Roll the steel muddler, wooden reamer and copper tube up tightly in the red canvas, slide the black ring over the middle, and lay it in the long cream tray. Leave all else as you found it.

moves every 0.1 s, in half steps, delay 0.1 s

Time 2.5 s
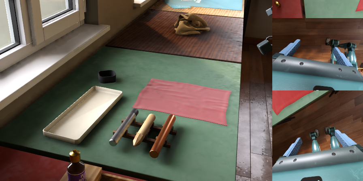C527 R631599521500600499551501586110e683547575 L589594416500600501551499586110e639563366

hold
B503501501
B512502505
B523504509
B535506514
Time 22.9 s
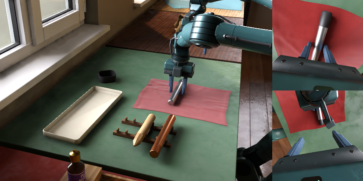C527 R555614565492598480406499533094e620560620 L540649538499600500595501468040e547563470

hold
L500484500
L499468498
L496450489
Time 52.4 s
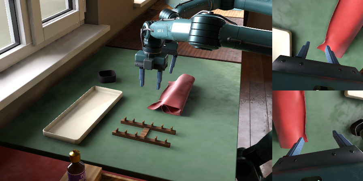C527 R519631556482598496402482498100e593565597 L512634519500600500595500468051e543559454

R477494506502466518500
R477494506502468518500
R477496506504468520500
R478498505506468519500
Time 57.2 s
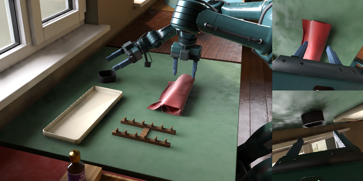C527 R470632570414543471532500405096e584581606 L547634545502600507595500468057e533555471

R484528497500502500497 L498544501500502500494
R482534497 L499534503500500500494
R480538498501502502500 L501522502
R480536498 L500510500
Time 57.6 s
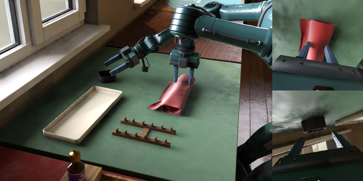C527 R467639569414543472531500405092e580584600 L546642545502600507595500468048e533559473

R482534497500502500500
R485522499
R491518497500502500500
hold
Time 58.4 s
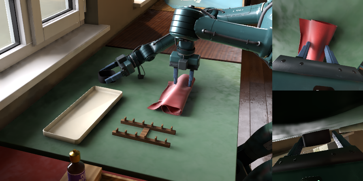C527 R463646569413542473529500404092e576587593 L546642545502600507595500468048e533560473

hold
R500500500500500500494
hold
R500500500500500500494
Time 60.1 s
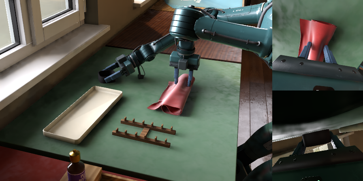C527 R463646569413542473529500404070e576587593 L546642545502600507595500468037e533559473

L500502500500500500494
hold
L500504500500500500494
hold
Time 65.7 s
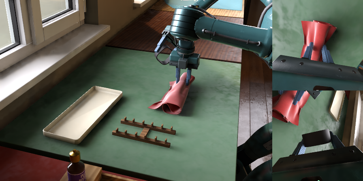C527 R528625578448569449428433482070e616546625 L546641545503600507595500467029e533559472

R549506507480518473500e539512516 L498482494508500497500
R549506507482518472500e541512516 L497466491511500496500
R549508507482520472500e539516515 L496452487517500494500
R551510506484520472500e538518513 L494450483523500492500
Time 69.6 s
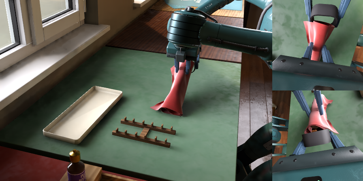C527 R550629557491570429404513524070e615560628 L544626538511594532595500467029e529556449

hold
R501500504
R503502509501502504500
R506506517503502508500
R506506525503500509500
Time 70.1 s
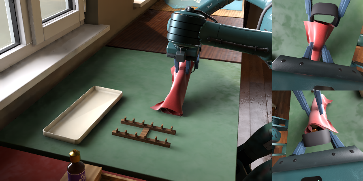C527 R550629558490570430404511525070e618561629 L544626538511594532595500467029e529556449

R505504534505498509500
R504502537505494509500
R499500542508490510500
R496500544509486509500
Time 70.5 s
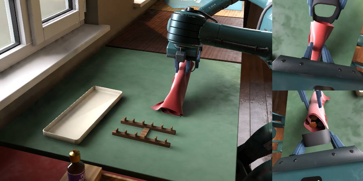C527 R551630565487572432403503523070e623561630 L544626538511594532595500467029e529556449

R490500546509484509500
R485502543509482509500
R488502534509484508500
R490502522506488504500
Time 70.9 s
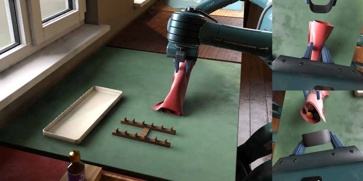C527 R549630575489576435401495511070e622562630 L544626538511594532595500467029e529556449

R496500512503494503500
hold
R500500500
hold
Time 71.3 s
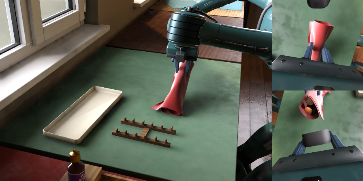C527 R548630577491577437400493507070e621562630 L544626538511594532595500467029e529556449

R499502498
R493506485502496499500
R486512471506492498500
R480518460506490498500
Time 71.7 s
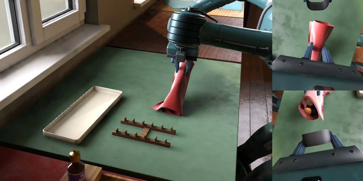C527 R547631574493578438400494504070e617561629 L544626538511594532595500467029e529556449

R481520456506490498500
R484518457504492499500
R485516463
R491512472501498502500
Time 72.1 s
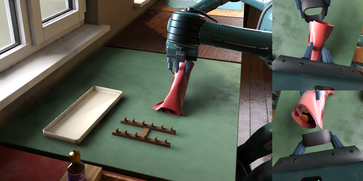C527 R543636565497580440400495498070e608562625 L544626538511594532595500467029e529556449

R495508478
R502504487500500500500
R508500491497504499500
R516498492493508498500
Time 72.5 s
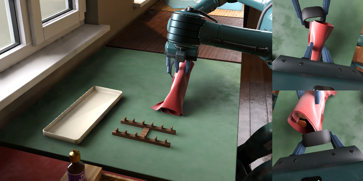C527 R543637561497579439400495498070e606562624 L544626538511594532595500467029e529556449

R522496489491512499500e522496510
R525492485489516497500 Le501496502
R525488485487518494500
R521484487486520490500
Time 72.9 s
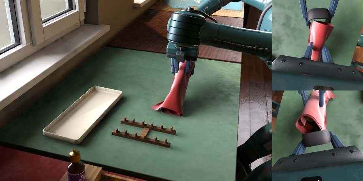C527 R548635559492575434400497510070e612561627 L544626538511594532595500467029e529555449

R513482489487520487500
R505476490489516487500
R501476491493512485500
R500480494496510487500
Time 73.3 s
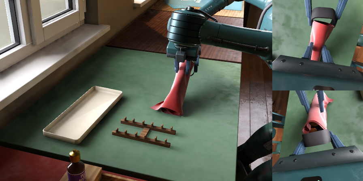C527 R549631556490570429403508522070e615561628 L544626538511594532595500467029e529556449

R501486496499506490500
hold
hold
hold
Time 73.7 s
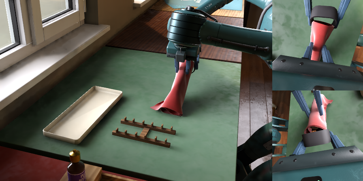C527 R550629556491570429404513525070e614560628 L544626538511594532595500467029e529555449

hold
R500496500504500499500
R500494500509500495500
R499492498514500491500
R501492497522500489500
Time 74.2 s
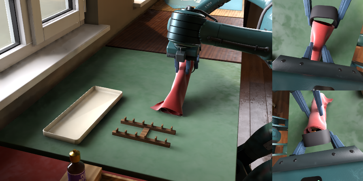C527 R549628556494575434404515525070e612556626 L544626538511594532595500467029e529555449

R501490497525500487500e473468482
R501492497527500487500e470476480
R499496498527500485500
R499498496527502485500
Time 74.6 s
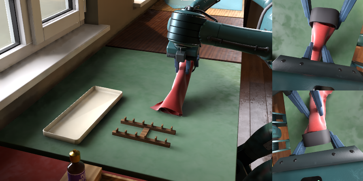C527 R550627555502586449406519529070e606550622 L544626538511594532595500467029e529555449

R498500494524502484500 L500500500504500499500
R499500492523504482500 L501502502509500497500
R498504488523504482500 L501502502517500494500
R496504487523504482500 L501502502523500492500
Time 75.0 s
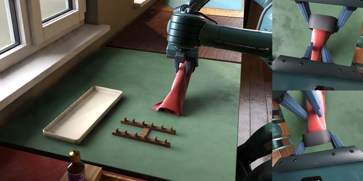C527 R549627553513593465410526535070e596543613 L544626539513591538595500467029e528558446

R496506487522502482500 L501504502525500492500
R496506487520502483500 L501504504525500492500
R499504490515502487500 L501502504521500493500
R499502492509502491500 L501500502513500496500e501514478
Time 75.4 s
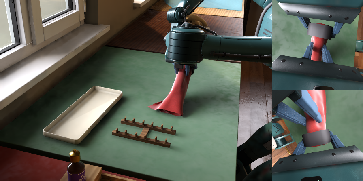C527 R548628550524595478414531541070e587540603 L544627539518583553595500467029e528565438

L501500502508500497500
hold
hold
hold
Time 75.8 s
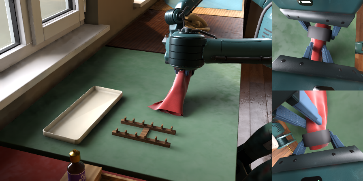C527 R548628550526594480415532542070e586540602 L544627539519581556594500467029e528566436

R501504502499498504500 L501504502496500501500
R499512504496498508500 L501510504492500503500
R502520506492498513500 L503518509489500504500
R503528508489498518500 L504526511485500505500
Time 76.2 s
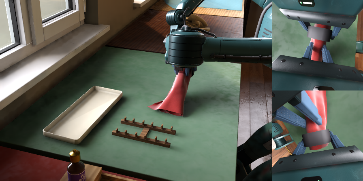C527 R549631551521595478413528540070e587541604 L545629540518584551594500467029e528565440

R501532510486496521500 L506530511482500508500
R501534510487496523500 L506532513480500509500e501488559
R503532509487496523500 L504532513479500507500e503488560
R503528508488496521500e531530536 L504528511481500506500
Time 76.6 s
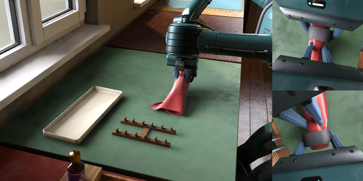C527 R549638553506595469408517535070e593545612 L546635543513592538594500467029e528562452

R500520506491498516500e527532531 L503522508487500504500
R499512504493498511500e520522523 L502516506492500503526
R501504502e510512511 L501510502496500501500
R501498502501500502500e503504503
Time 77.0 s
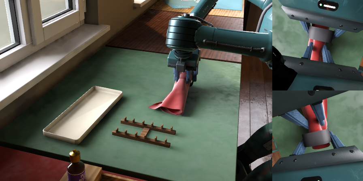C527 R549642554498593464406511533070e597550617 L546639544511594531594500467039e529562458

hold
hold
hold
L499498498500500500507
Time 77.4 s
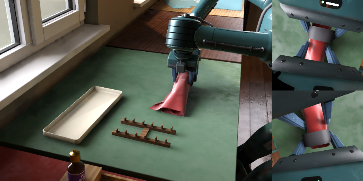C527 R549642554498594465406510533070e597550617 L546639544511594531594500467055e529562458

L496496489504500499500
L492490477508500497503
L485488461509500497500
L480488446509500497495
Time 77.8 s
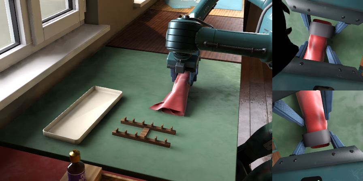C527 R549642554498594465406510533070e597550617 L544637539512593535594500467060e528562450

L480494439508500497500
L480502441504500499494e504500431
R500498500 L482512451e505498452
L487518466e504506467
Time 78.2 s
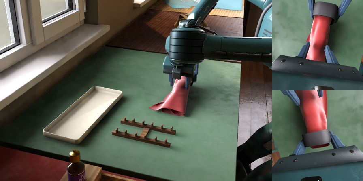C527 R549642554498594465406510533070e597551617 L540637527513591539595500467049e529563436

L494518483e501508485
L499514492
L499506498
hold
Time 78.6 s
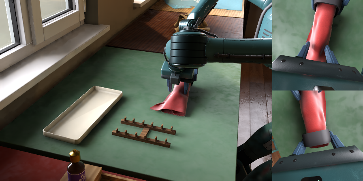C527 R549642554498594465406510533070e597550617 L540640525513591539595500467049e529564434

hold
L500500500500500500494
hold
hold
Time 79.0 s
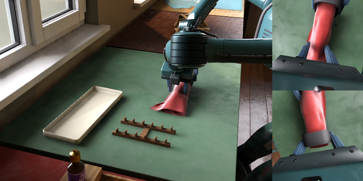C527 R549642554498594465406510533070e597550617 L540640525514591538595500467043e529564434

L498502501500500500494
hold
L500502500500500500494
hold
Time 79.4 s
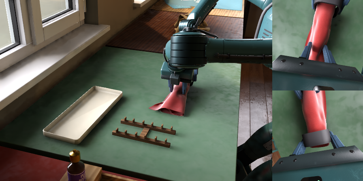C527 R549642554498594465406510533070e597550617 L539640525514591539595499467032e529564434

L500502500501500502494
hold
L500504500500500500494
hold
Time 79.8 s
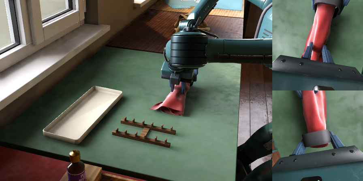C527 R549642554498594465406510533070e597550617 L539640525513591539594500467029e529564434

hold
hold
hold
hold
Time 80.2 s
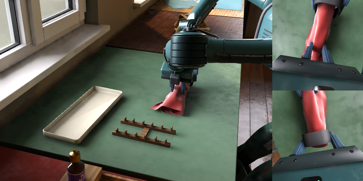C527 R549642554498594465406510533070e597550617 L539640525514591539595500467029e529564434

hold
hold
hold
R500496500498500501500 L500500500498500501500
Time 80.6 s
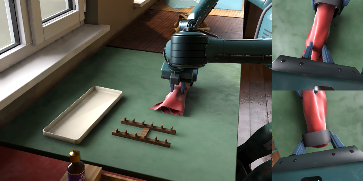C527 R549642554498594465406510533070e597550617 L539640525514591539595500467029e529564434

R500492500494500500500 L500494500496500501500
R501488497492500501500 L500488500494500502500
R503486497489500499500 L500480500494500502500
R501486491490500501500 L502476499494500502500
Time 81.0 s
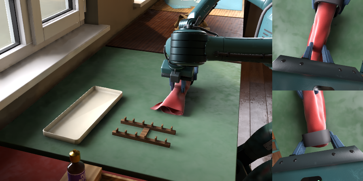C527 R549640554498592460406512533070e600552619 L539637525513593536595500467029e529562435

R497488486492500503500 L503476501495500504500
R494492475495500504500 L501482502496500501500
R491496465497500505500 L498486501498500501500
R487500460502500506500 L498492501
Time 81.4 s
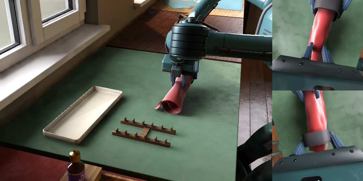C527 R548638549495590457406511532070e598552618 L539634525511594533594500467029e529559436

R486500458503500508500 L500496500
R486500458503500509500
R486500458501500510500
R484498459501500508500
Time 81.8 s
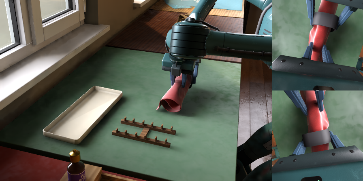C527 R545638540490591459406504533070e592549612 L539633525511594533594500467029e529559436

R485498463503500508500
R489498472
R494498481499500504500
R495498491499500503500
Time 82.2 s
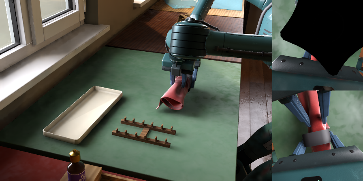C527 R543638534486591460406500533070e587547606 L539633525511594532595500467029e529559436

hold
R500498500
hold
hold
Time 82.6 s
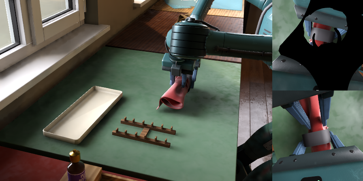C527 R542638533486591460405500533070e587546606 L539633525511594533595500467029e529559436

hold
hold
hold
hold
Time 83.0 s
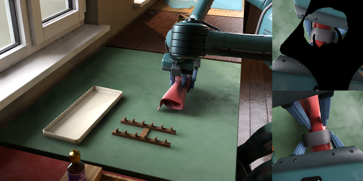C527 R542638533486591460405500533070e587546606 L539633525511594533595500467029e529559436

hold
hold
hold
hold
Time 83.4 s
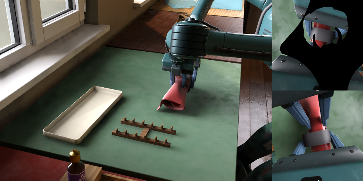C527 R542638533486591460405500533070e587547606 L539633525511594533595500467029e529559436

hold
hold
hold
hold
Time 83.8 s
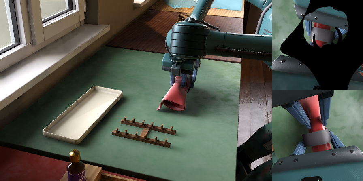C527 R542638533486591460405500533070e587547606 L539633525511594533595500467029e529559436

hold
hold
hold
hold
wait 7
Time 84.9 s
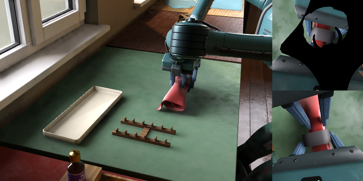C527 R542638533486591460405500533070e587547606 L539633525511594533595500467029e529559436

R494494500 L494494502
R486488503 L487488504
R476478504 L478478509
R466472505 L470472512
R458470508 L463470515
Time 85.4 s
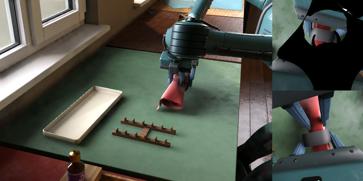C527 R539635534486591460405500533070e587547606 L536630526511594533595500467029e529558437

R456472508 L458472514e500490513
R455474511 L457476516e499490517
R458480514 L459482516
R468486511 L468486511
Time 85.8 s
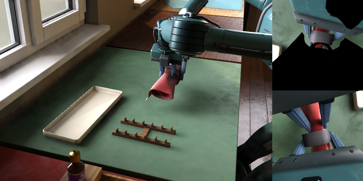C527 R529630536486591460405500533070e586548605 L527625529511594532595500467029e529557440

R479492507 L479492507
R491494503 L491496503
hold
R500498500
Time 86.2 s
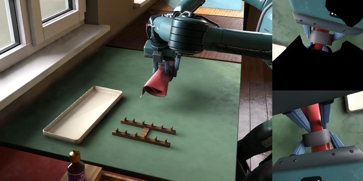C527 R525628538486591460405500533070e585549605 L523623531511594532595500467029e529557441

hold
hold
hold
L500498500 B500505504
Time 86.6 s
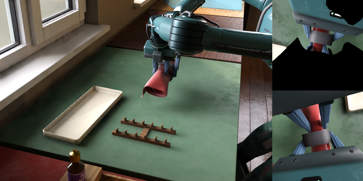C527 R525628537486591460405500533070e585549605 L523623531511594533595500467029e529557441

B501513510
B502521516
B503527521
B503530524
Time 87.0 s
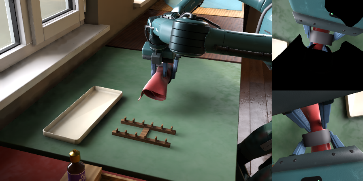C527 R522628528488591460404500529070e577549596 L519623521510594533596500471029e528557429

B503531524
B502529523
B502526520
B502519515
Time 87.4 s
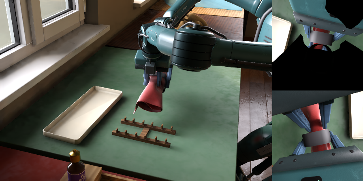C527 R515628508491591459403500523070e566549580 L513623501508594534597500478029e528557410

B501510508
hold
hold
hold
